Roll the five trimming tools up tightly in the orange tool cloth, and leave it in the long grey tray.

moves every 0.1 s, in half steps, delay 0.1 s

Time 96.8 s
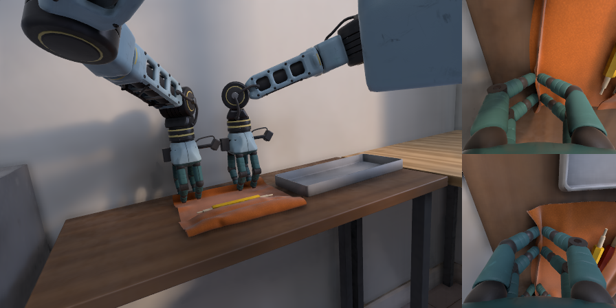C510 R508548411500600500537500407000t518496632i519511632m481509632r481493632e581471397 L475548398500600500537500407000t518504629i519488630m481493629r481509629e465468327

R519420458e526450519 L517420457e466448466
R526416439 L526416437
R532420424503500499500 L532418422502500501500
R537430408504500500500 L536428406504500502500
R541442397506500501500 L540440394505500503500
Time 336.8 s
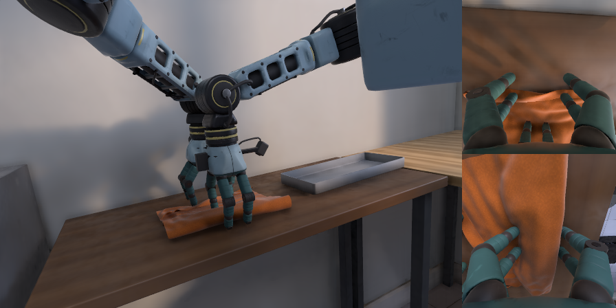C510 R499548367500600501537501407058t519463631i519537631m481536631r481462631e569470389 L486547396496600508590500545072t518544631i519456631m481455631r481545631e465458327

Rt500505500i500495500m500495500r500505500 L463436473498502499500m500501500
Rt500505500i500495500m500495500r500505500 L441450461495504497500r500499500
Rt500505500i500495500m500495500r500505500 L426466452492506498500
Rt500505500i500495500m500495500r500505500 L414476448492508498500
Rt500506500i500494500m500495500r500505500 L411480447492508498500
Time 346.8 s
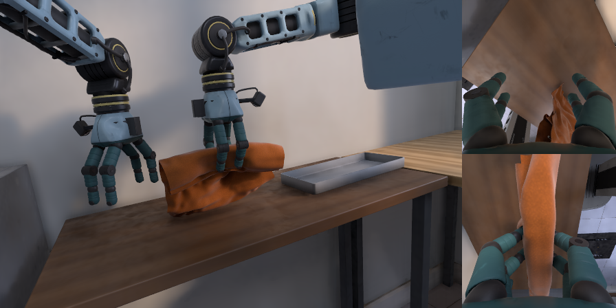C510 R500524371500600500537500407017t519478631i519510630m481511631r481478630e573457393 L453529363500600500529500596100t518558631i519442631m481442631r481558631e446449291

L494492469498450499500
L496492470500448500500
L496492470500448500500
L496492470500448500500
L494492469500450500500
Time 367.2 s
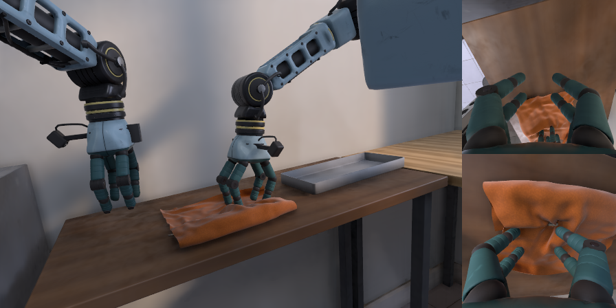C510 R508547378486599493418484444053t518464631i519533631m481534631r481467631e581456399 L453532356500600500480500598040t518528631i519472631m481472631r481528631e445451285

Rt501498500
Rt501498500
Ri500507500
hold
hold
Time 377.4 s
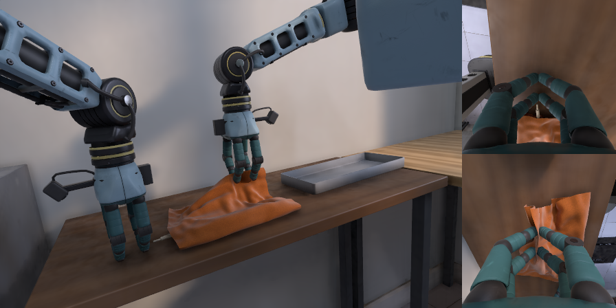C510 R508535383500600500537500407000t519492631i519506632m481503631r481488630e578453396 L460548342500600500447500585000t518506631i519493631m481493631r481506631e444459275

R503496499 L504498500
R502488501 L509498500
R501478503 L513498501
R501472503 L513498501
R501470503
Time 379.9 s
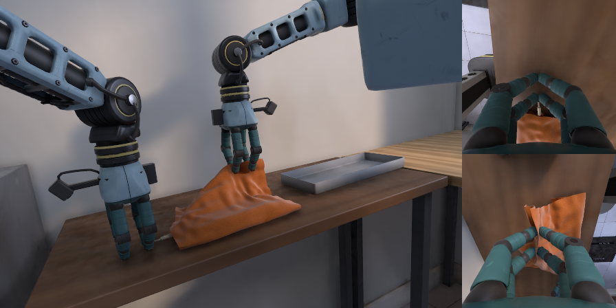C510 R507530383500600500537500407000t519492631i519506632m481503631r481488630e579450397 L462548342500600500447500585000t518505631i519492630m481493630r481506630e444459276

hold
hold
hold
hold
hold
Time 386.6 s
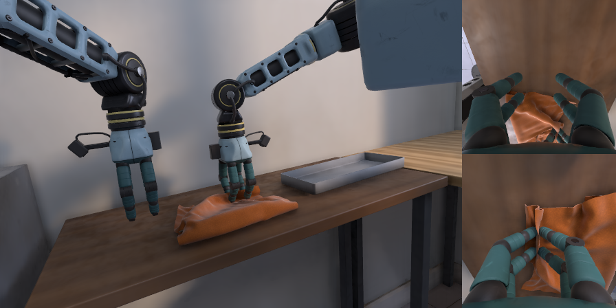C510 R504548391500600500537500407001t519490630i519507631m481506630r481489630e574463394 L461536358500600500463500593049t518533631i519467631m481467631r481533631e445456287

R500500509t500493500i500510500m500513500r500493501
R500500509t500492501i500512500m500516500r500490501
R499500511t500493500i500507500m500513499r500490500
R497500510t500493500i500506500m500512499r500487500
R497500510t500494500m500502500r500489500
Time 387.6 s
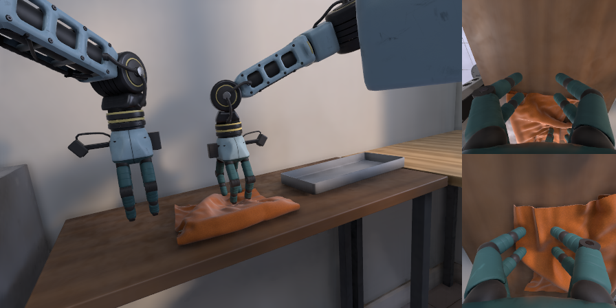C510 R502548394500600500537500407034t519474631i519524631m481529631r481472631e573463394 L461536358500600500463500593049t518533631i519467631m481467631r481533631e445456287

R501416478t500497501i500506501m500500501r500497501
R502438483m500506502
R501464489
hold
hold
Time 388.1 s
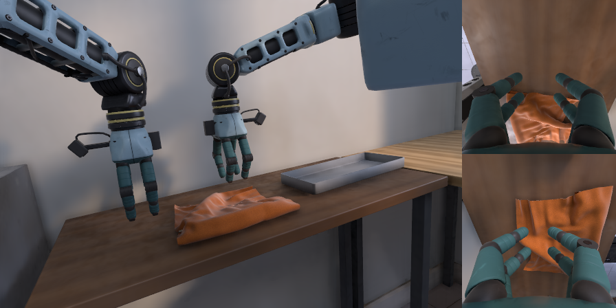C510 R502535391500600501537501407031t519476631i519523630m481523631r481477630e575456395 L461536358500600500463500593049t518533631i519467631m481467631r481533631e445456287

hold
hold
R506516501 L520502522t500488500i500512500m500512500r500488500
R511536501 L536506547e514496562
R511552504 L551510569t500488500i500512500m500512500r500488500
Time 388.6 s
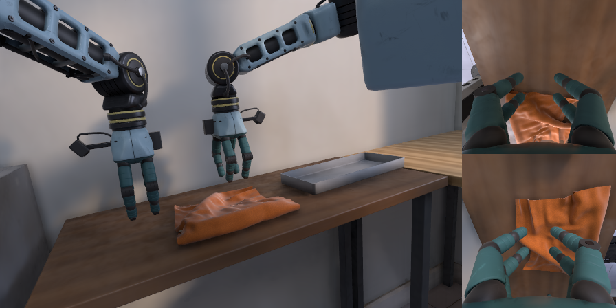C510 R502535390500600500537500407034t519475631i519525631m481525631r481475631e575456395 L461537359500600500463500593039t518527631i519472631m481472631r481529631e445456288

R511556504 L555512578i500506500m500506500r500495500
R511550501 L557512579t500496500i500506500m500506500r500495500
R507542499 L556512576t500497499i500504499m500504499r500497499
R505534498 L550518566t500493498i500510497m500510497r500490497
R503528499 L541526554t500499500i500501500m500501500r500498500
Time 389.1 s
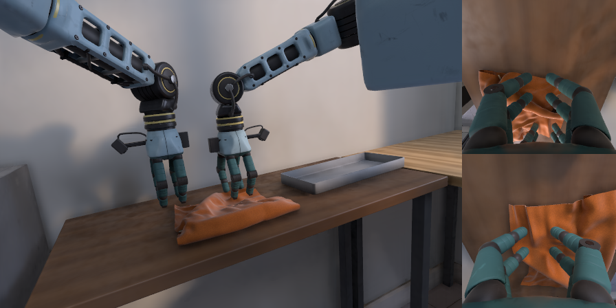C510 R503545391500600500537500407034t519475631i519525631m481525631r481475631e575461394 L471539374500600499463500593019t518517631i519482631m481482631r481519631e450456305

L528532536
R503510499 L515536518
L506536506
L504534500
L503524499
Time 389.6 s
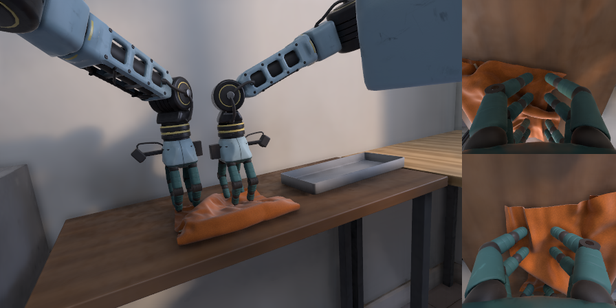C510 R503548391500600500537500407034t519475631i519525631m481525631r481475631e574463394 L475546380500600500463500593017t518517631i519483631m481483631r481517631e454460313

L499514497
L487506495
Rm500501500 L474502490
Ri500501500 L461502488
L456502485t500501500
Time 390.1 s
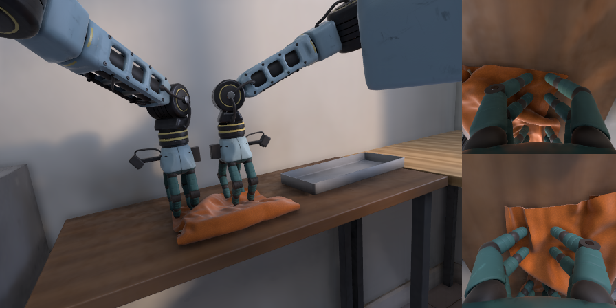C510 R504548391500600500537500407034t519475631i519525631m481525631r481475631e574463394 L473548380500600500463500593017t518517631i519483631m481483631r481517631e454462313

L453502486
L454502484
Rm500501501 L466502488
Ri500501501r500499501
Li500499500
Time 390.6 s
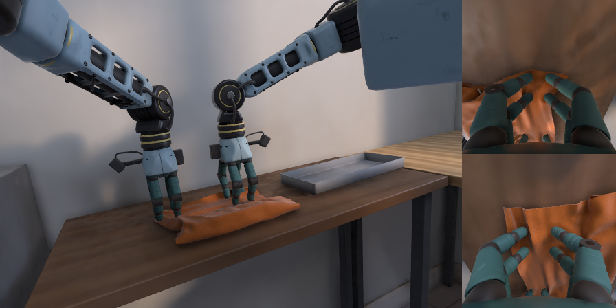C510 R504548391500600500537500407035t519475631i519526631m481526631r481475631e574463394 L465548377500600500463500593017t518517631i519484631m481483631r481517631e451462309

hold
Ri500499500r500499500
Lr500501501
Li500499501
Lm500499500
Rm500501500
R503496499t500493501i500507500m500508500r500492500 L500498496t500508500i500491500m500492500r500509500
R503480495t500481500i500522499m500523499r500477499 L499482490t501523500i500476500m500481500r500523500
R506460489t500481500i500525498m500527498r500476499 L497464480t500523500i500471499m500480500r500528499
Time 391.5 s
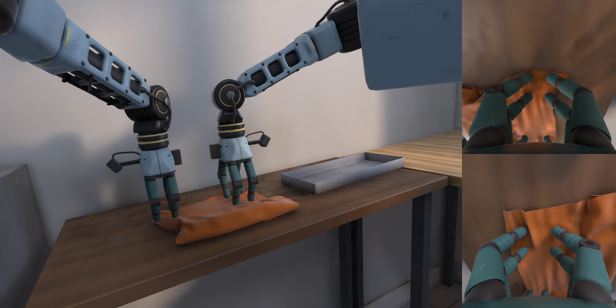C510 R504548391500600500537500407041t519471631i519528631m481529631r481471631e574463394 L464548377500600500463500593025t518521631i519480631m481480631r481520631e451462308

R513444473i500516499m500516499r500486499 L492454457500498500500t500514500i500478499
R521438457i500505500m500504500r500496500 L486454433t500503500i500494499r500507499e476468436
R528436445 L481460414500496500500t500499500i500503500r500498500
R528440445 L478462406498496499500m500499500
R522458460e510466503 L478464403498496499500
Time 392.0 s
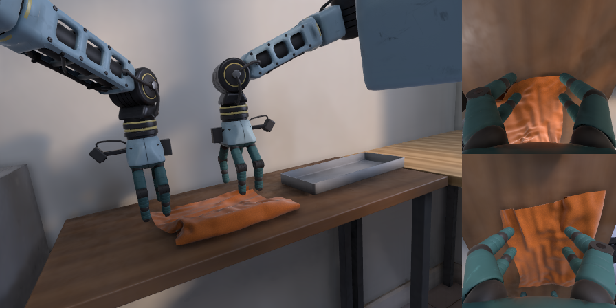C510 R506538385500600501537501407075t519455631i519546631m481547631r481454631e577456396 L462540367500600501461499592063t519538631i519459631m481462631r481541631e447457298

R512476477m500499500 L480466412498496499500r500498500
L487476436
L494486465
hold
hold
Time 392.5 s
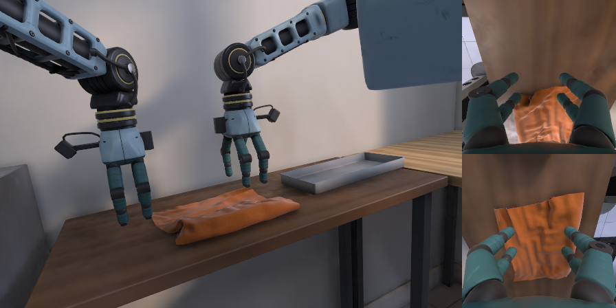C510 R508534381500600501537500407075t519455631i519546631m481546631r481454631e578452397 L459535353500600501459499591061t519538631i519461631m481462631r481539631e444455282

hold
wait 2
R502500496t500498500i500501500m500501500r500499500
R494504481500496500500t500490500i500509500m500509500r500491500
R483508464500494500500
R475512450500492500500
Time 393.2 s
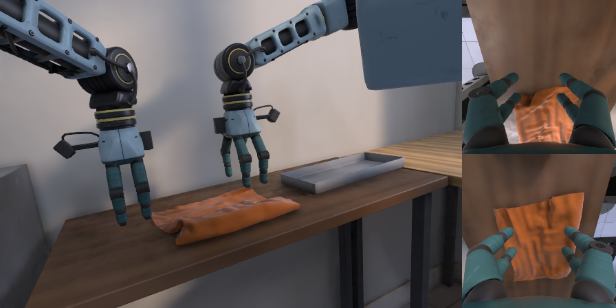C510 R508534380500600500537500407080t519452631i519548631m481547631r481452631e578452396 L459535353500600500459500591061t519538631i519461631m481462631r481538631e444455282

R472514443500492500500
R471514441499492502500
R471516441499492502500
R471516441499492502500 L503498499
R473516444502492501500
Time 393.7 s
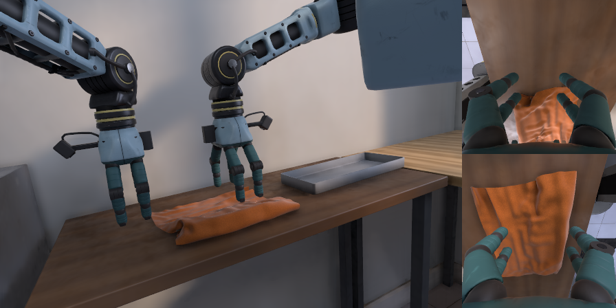C510 R503537370501600500542500409093t519445631i519555631m481554631r481445631e571454391 L459535353500600500459500591061t519538631i519461631m481462631r481538631e444455282

R482520458
R491526475
R497532489
R501534498499500502500
R503536499
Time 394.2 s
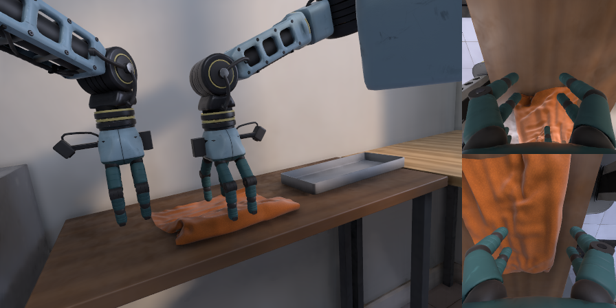C510 R499541363500600501545500411094t519445631i519555631m481554631r481445631e565458387 L459535353500600500459500591061t519538631i519461631m481462631r481538631e444455282

R503534499
R503524499
hold
hold
hold
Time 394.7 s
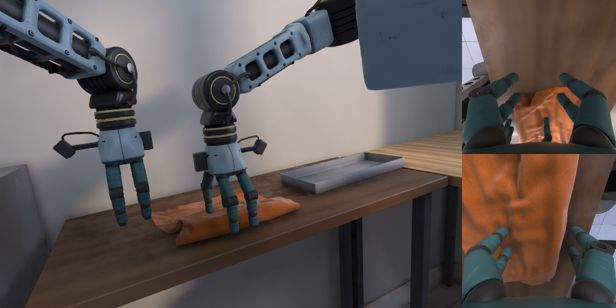C510 R499547362500600500545500411094t519445631i519555631m481554631r481445631e565461386 L459535353500600500459500591061t519538631i519461631m481462631r481538631e444455282

hold
Rt500501500i500499500m500499500r500501500
Rt500505501i500493501m500493501r500507501
Rt500509501i500486501m500486501r500514501
Rt500512501i500483501m500483501r500517501
Rt500510500i500485500m500485500r500515500
Rt500508499i500489499m500489499r500511499
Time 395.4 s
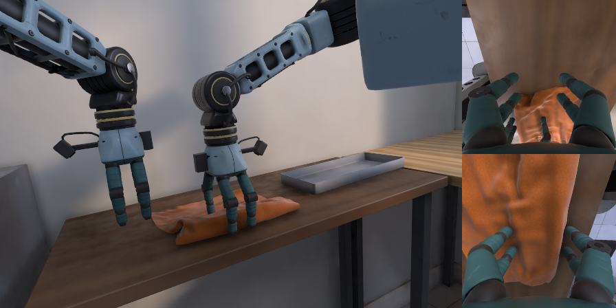C510 R499547362500600500545500411075t519453632i519544632m481544632r481456632e565461386 L459535353500600500459500591061t519538631i519461631m481462631r481538631e444455282

R503498499500502500500t500505499i500494499m500494499r500506499
Rt500501499i500500499m500500499r500501499
Rt500497500i500506500m500505500r500496500
R503500499500502500500t500494500i500510500m500509500r500492500
Rt500497500i500506500m500505500r500494500
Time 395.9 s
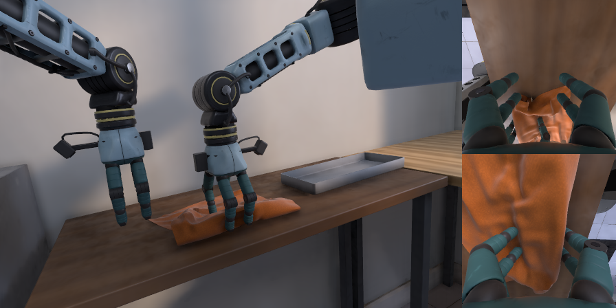C510 R499547363500600500544500410061t519460631i519537631m481537631r481463631e565461386 L459535353500600500459500591061t519538631i519461631m481462631r481538631e444455282

R503500499500504500500
Rr500499500
Rt500504500i500494500m500495500r500506500
R503498499500502500500t500505500i500496500m500496500r500504500
Rt500505500i500496500m500496500r500504500
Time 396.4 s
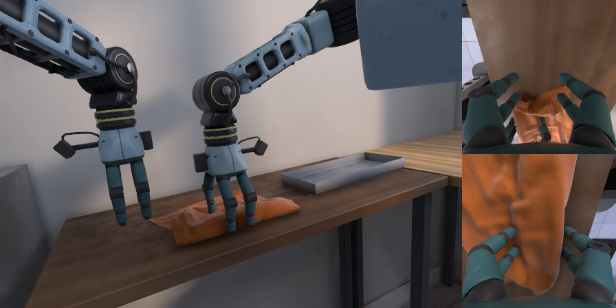C510 R499547362500600500543500410068t519458631i519542631m481542631r481458632e565461386 L459535353500600500459500591061t519538631i519461631m481462631r481538631e444455282

Ri500496500m500496500r500503500
Rt500507500i500489499m500489499r500510499
Rt500511499i500483498m500483498r500516498
Rt500512498i500483497m500483497r500516497
Rt500512498i500484497m500485497r500516497
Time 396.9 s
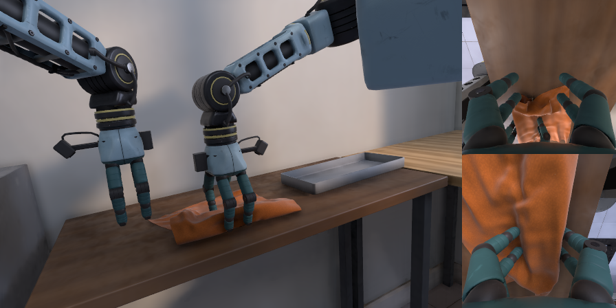C510 R499547362500600500542500409050t519466631i519532631m481532631r481467631e565461386 L459535353500600500459500591061t519538631i519461631m481462631r481538631e444455282

Rt500508499i500491498r500510498
Rt500505500i500495500m500496500r500505500
Rt500500501i500501501m500501501r500501501
Rt500496501i500507501m500506501r500495501
Rt500493501i500510501m500509501r500492501
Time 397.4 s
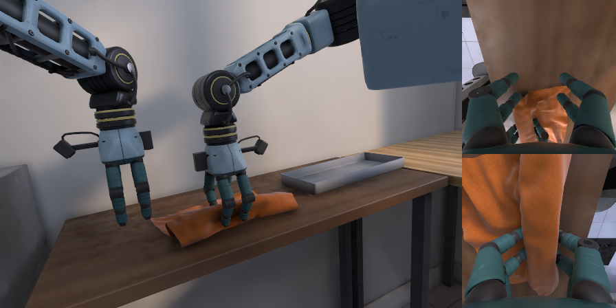C510 R499547362500600500542500409028t519476630i519520630m481521629r481478630e565461386 L459535353500600500459500591061t519538631i519461631m481462631r481538631e444455282

Ri500510501m500509501r500492501
Ri500506501r500494501
hold
Rr500499500
hold
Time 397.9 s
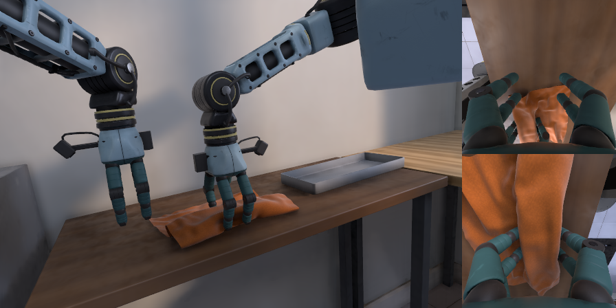C510 R499547362500600500542500409045t519469631i519531631m481531631r481469631e565461386 L459535353500600500459500591061t519538631i519461631m481462631r481538631e444455282

hold
hold
hold
hold
hold
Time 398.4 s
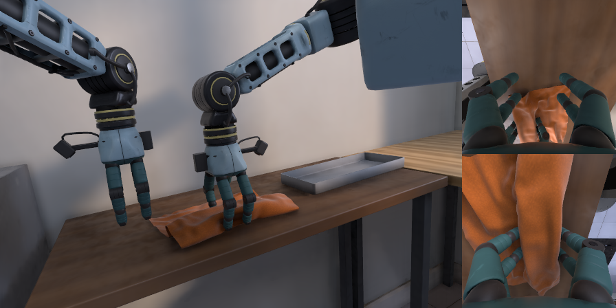C510 R499547362500600500542500409046t519469631i519531631m481531631r481469631e565461386 L459535353500600500459500591061t519538631i519461631m481462631r481538631e444455282

L510500528501530503500t500506500i500494500m500494500r500506500
L518500555503560504500
L524502581503586504500i500495500r500505500
R502500501 L528502591504598505500
L532502591504602505500
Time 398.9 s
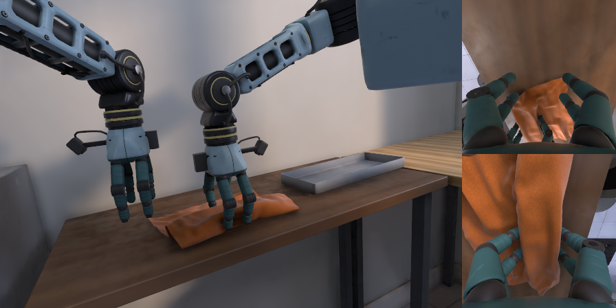C510 R499547362500600500542500409046t519469631i519531631m481531631r481469631e565461386 L460536360499600501482499598071t519544631i519457631m481457631r481543631e445455289

Rt500498500i500502500m500501500r500498500 L539504587506602506500e526504582
R503498499504500502500 L551506578506602506500e528500577
R503496499509500505500 L564510567505600507500
R504496497511500506500 L579512552505598507500
R504494497513500505500 L588516539503594506500
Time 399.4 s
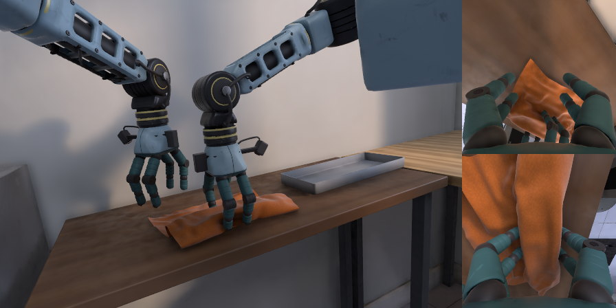C510 R499547363500600502542502409049t519468631i519532631m481532631r481468631e565461386 L467537376498600504548497588072t519544631i519456631m481457631r481544631e450455305

R504494497513500505500 L593518530503590506500
R501494498513500505500 L591522525503582506500
R502496496513500505500 L572528519503564506500
R504496497513500505500 L549536511503542504500
L527542505
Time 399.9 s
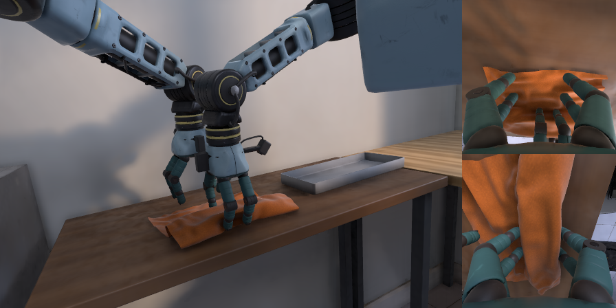C510 R499547362496599510542511410049t519467631i519533631m481532631r481468631e564458385 L483541383497600507589500546072t519544631i519456631m481457631r481544631e455458315

L513542501
L505530498
L503516499
hold
hold
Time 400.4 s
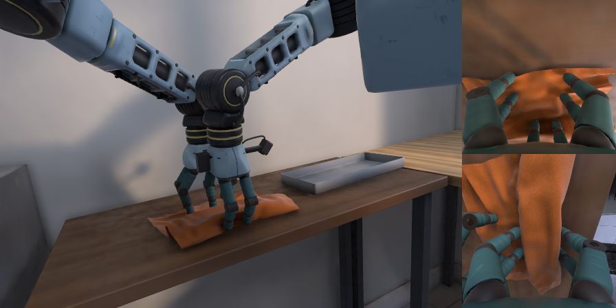C510 R499546362495599514542515410049t519467631i519533631m481532631r481468631e563457384 L487548384497600508593500538072t519544631i519456631m481457631r481544631e457461318

hold
hold
L498500508
L493500517m500499500
L490500526
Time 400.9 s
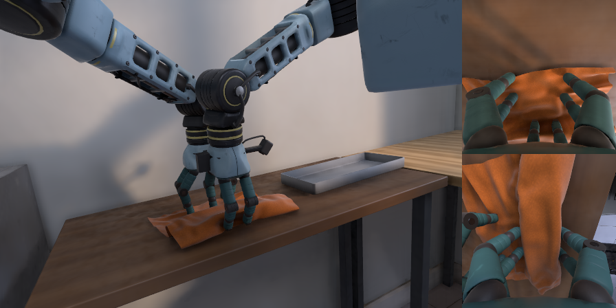C510 R499546362495599514542515410049t519467631i519533631m481532631r481468631e563457384 L487548384497600508593500538072t519544631i519456631m481456631r481544631e457461318

L488500530
L487500532
L487500532
L489500533
L487500532
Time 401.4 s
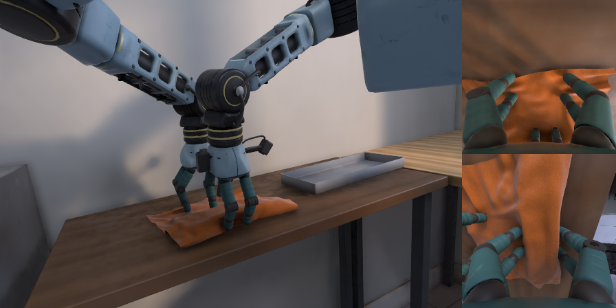C510 R499546362495599514542515410050t519467631i519533631m481532631r481467631e563457384 L484548390497600508593500538072t519544631i519456631m481455631r481544631e459462320

L490500531
L488500530
L492500523m500501501
Rt500501500 Lr500500501
Lm500501500
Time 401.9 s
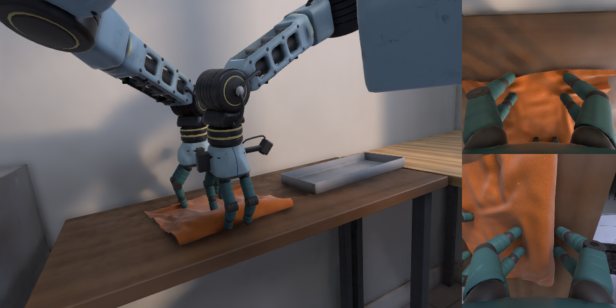C510 R499546362495599514542515410050t519467631i519533631m481532631r481467631e563457384 L481548396497600508593500538072t519544631i519456631m481455631r481544631e462464324

Lm500501500
hold
hold
hold
hold
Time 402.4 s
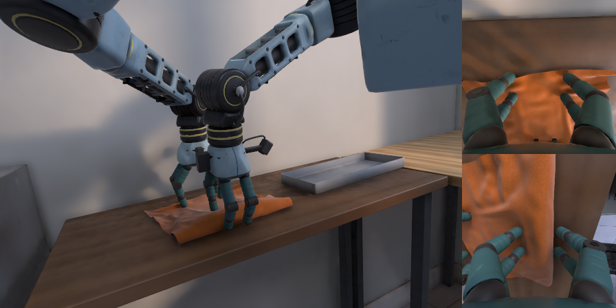C510 R499546362495599514542515410050t519467631i519533631m481532631r481467631e563457384 L481548396497600508593500538072t519544631i519456631m481456631r481544632e462464324

hold
R500500500496500498500t500498500i500502500m500503500r500498500 L504502497r500500499
R501504503492498498500t500497500 L505502496
R500506504489498496500i500502500r500498500 L504502493
R499506506489496496500t500497500i500503500m500503500r500497500 L505500491
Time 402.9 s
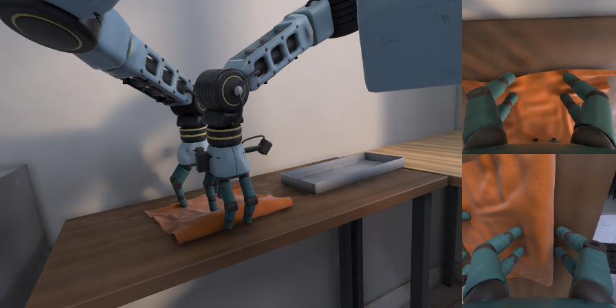C510 R499546363495599513542514410052t519466631i519534631m481533631r481466631e563457384 L481548396497600508593500538072t519544631i519456631m481456631r481544631e462464324

R500508504487498495500 L505500491m500501500
R500510504487498495500r500498500 L505500491
R503512504485498494500 L504500493
R504514502485498494500t500501501 L506500494
Rt500503500i500496500m500496500r500505500 Lr500500501
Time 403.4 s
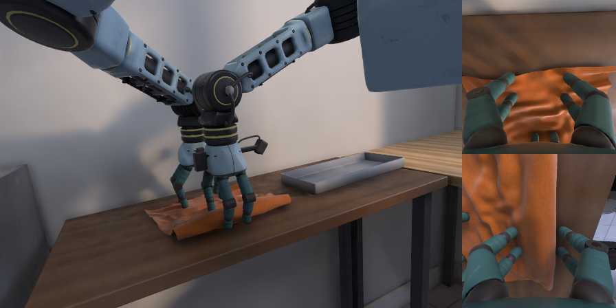C510 R498547364498600506543507410060t519460631i519536631m481536631r481463631e564460385 L482548395497600508593500538072t519544631i519456631m481456631r481544631e461464323

Rt500506499i500490499m500490499r500510499 L505500496
R502500501497500501500t500508499i500487499m500487499r500513499
Ri500491499m500490499r500510499 Lr500499500
Rt500505500
Ri500497500m500497500r500504500
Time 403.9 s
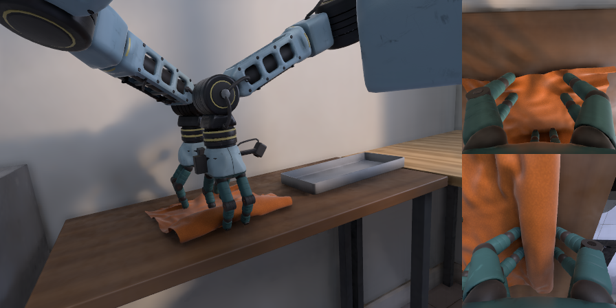C510 R498548364500600500544500410042t519468630i519526630m481526630r481471630e565462386 L482548394497600508593500538072t519544631i519456631m481456631r481544631e461464323

Ri500499500m500499500r500503500
Rt500500501i500502501m500502501r500500501
Ri500501501
hold
R501500498t500501500
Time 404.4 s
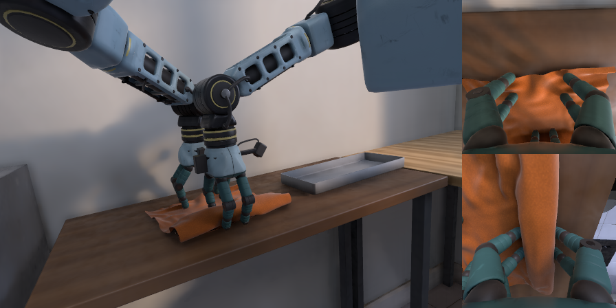C510 R498548364500600500544501410041t519470631i519527631m481526631r481472631e565462386 L482548394497600508593500538072t519544631i519456631m481456631r481544631e461464323

Lt500498500i500502500m500503500r500497500
L497486496500498500500i500504500m500504500r500496500
L490464492500492500500t500495500i500508500m500508500r500492500
Rm500499500 L468450483499472497500t500495500i500508500m500508500r500492500
Rr500502500 L447448468497448496500t500495500i500507500m500507500r500493500e471470466
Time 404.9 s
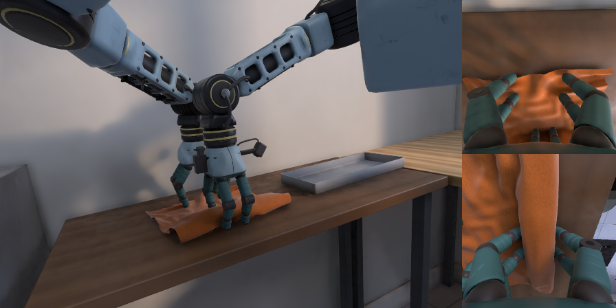C510 R498548364500600500544501410041t519470631i519527631m481527631r481472631e565462386 L482547394497600508592500538068t519543631i519458631m481458631r481542631e461463322

Rt500505499i500494499m500494499r500506499 L431456455495428493500t500501500i500498500m500498500r500502500
Ri500493498m500493499r500507498 L424464447495416493500t500502500
Rt500505499i500493498r500507498 L431472444495416493500t500502500
Rt500505500i500494499m500495499r500506499 L452482458496438495500
Ri500495499m500496499r500505499
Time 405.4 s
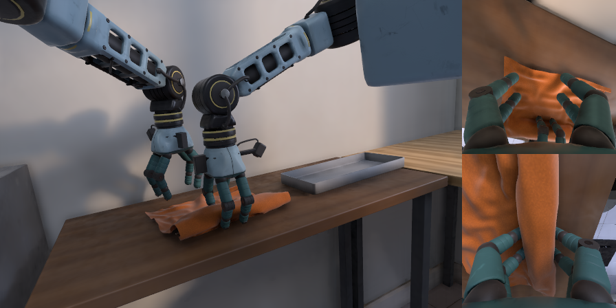C510 R498548364500600500544500410033t519473630i519522630m481522630r481476630e565462386 L469538386498600505567497574063t519540631i519461631m481461631r481539631e454458313

Rm500496499r500505499 Lm500499500
Rt500504499i500495499m500496499r500505499
hold
Rt500504500i500497501m500498501r500498501 L503498499
R503498499t500499501i500502501
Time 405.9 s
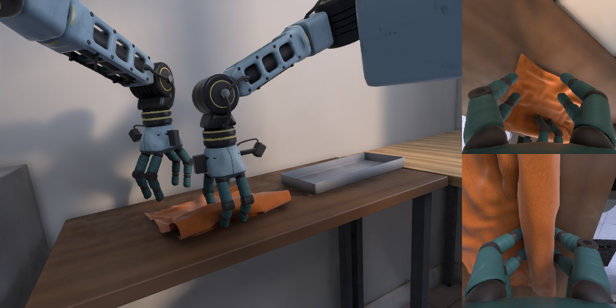C510 R498548364500600500544500410029t519475631i519521630m481520630r481478630e565462386 L466537383499600503555498584063t519540631i519461631m481460631r481539631e452457310

Rm500497501
Rm500496500
Rm500495500 L498498495500494500500
R500500500m500495500 L486494481500476500500
Rm500494500 L473490462498456499500
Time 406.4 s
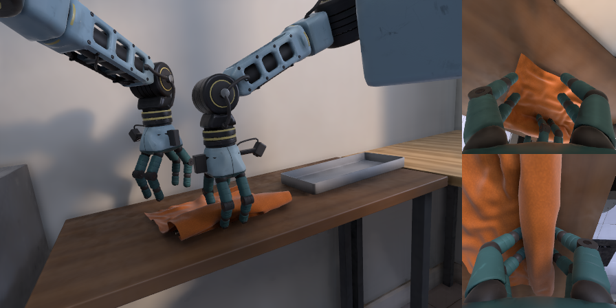C510 R498548364500600500544500410032t519474631i519522631m481519631r481475631e565461386 L466537383499600503555498584063t519540631i519461631m481460631r481539631e452457310

Rm500494500 L461488442498434499500
Rm500493499 L457488429497420496500
Rm500492499r500501500 L456490419497412496500
Rm500492499r500501500 L456490414497410496500
Rt500504499i500496499m500493498r500505499 L457492412496408498500
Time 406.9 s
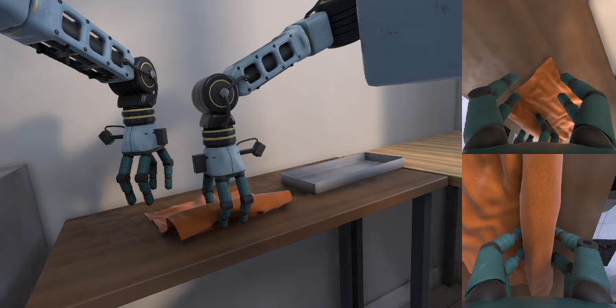C510 R498548364500600500544500410033t519474632i519523631m481516632r481474631e564462386 L459535372499600502516498599063t519540631i519460631m481460631r481539631e448456300

Rt500506498i500492498m500491496r500509498 L462492420496416498500
Ri500493498 L473496444496440498500
hold
L498498487
Rt500503500
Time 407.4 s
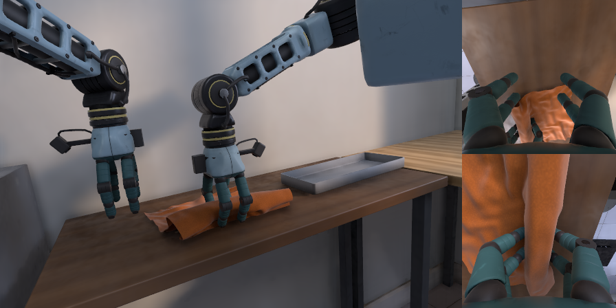C510 R498548364500600500544500410025t519477630i519518630m481512631r481476631e565462386 L452534359500600501467499594063t519540631i519460631m481460631r481539631e445456286

Rt500503500
Ri500497500m500493498
Rr500506499
Rt500503500
Ri500497499m500493498
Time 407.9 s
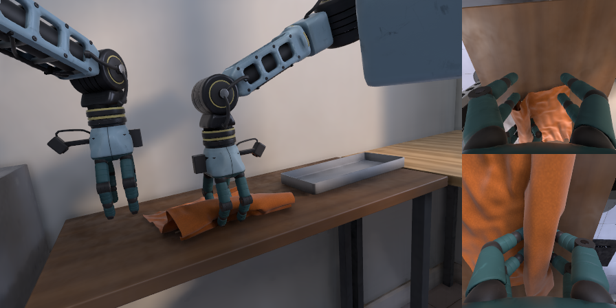C510 R498548364500600500544500410022t519479630i519516630m481511630r481478630e564462386 L452534359500600500466500594063t519540631i519460631m481460631r481539631e445456286

Rr500506499
Rt500503499i500496499
hold
Rt500499500i500498501m500501500r500498500
Rr500498501
